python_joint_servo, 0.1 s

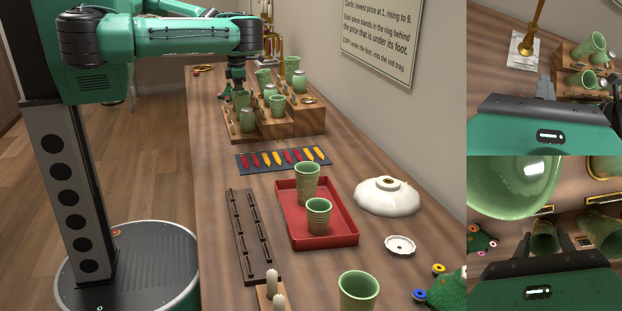R joints 85 -9 -102 79 87 -77 90, 489 196 830, 0 1 -100, -1 -100 -1, 54. L joints 95 83 -108 126 -122 39 -122, 560 358 944, 66 -26 -70, -9 -96 27, 0. Torso joints 601. Base. Camera 295 -1222 1313, 10 89 -46, 99 -14 -6
right.servo_j([1.477, -0.155, -1.787, 1.384, 1.512, -1.347, 1.569])
right.gripper.move(0.054)
left.servo_j([1.666, 1.441, -1.880, 2.192, -2.135, 0.686, -2.121])
left.gripper.move(0.000)
torso.move(0.601)
base.move(0.000, 0.000, 0.000)

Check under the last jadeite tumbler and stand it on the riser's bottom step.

right.servo_j([1.472, -0.155, -1.790, 1.384, 1.508, -1.344, 1.571])
right.gripper.move(0.041)
left.gripper.move(0.001)
